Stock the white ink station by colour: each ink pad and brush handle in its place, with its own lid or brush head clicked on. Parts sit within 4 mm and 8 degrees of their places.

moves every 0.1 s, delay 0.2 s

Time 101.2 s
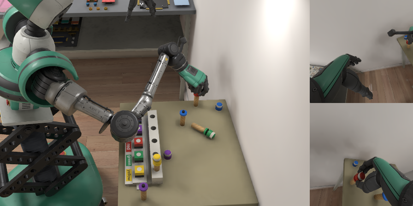C542 R544720508511599511590495456019t515529624i524563625m505561625r490543556l478542551e476707446 L486668565501600500409501458096t515512623i521394624m504394625r487393622l472396602e413648618

R499493499499498501500
R494487496499495501500t502524492i498489497
R482482488500489500500m500488495
R471482480500482500500
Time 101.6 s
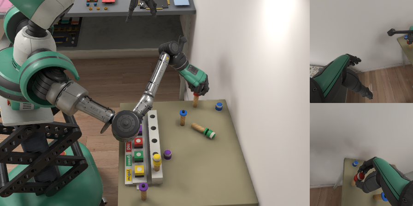C542 R543718508509599510591496458019t515528624i524564625m505561626r490543556l478542551e476706446 L487669565501600500409500458096t515512623i521394624m504394625r487393622l472396602e413648618

R464486472500476500500t501523493e468481444
R462489468500473500500
R467492471500476501500
R474494477500480501500
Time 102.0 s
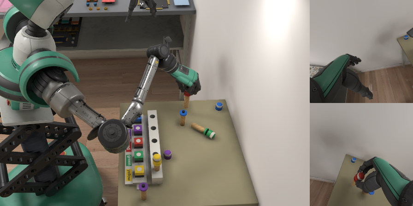C542 R531711498507599513599495485020t515528624i523564625m505561626r490543556l478542551e469702431 L487669565501600500409501458096t515512623i521394624m504394625r487393622l472396602e413648618

R478496480500482501500
R477497478500480501500e443423475
R474496469500476501500e435430485
R472495458501474501500e433455490
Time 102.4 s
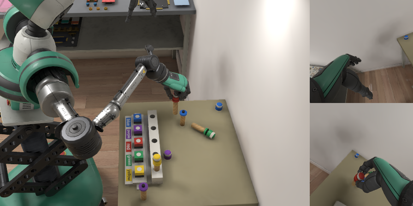C542 R520709489503599513599495515020t515528625i523564625m505561626r490543556l478542551e449680410 L487669565501600500409500458096t515512623i521394624m504394625r487393622l472396602e413648618

R474495452502472500500e442483492
R477496451502471500500e456505492
R479498452501470500500e470516493
R482499456501472500500
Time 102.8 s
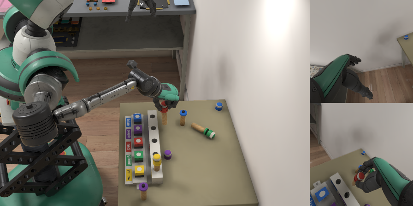C542 R510708474498599513588496547020t515528625i523564625m505561626r490543556l478542551e423660405 L487668565501600500409501458096t515512623i521394624m504394625r487393622l472396602e413648618

R487500465501478500500
R492502475500485500500
R496504486499492501500
R499504495
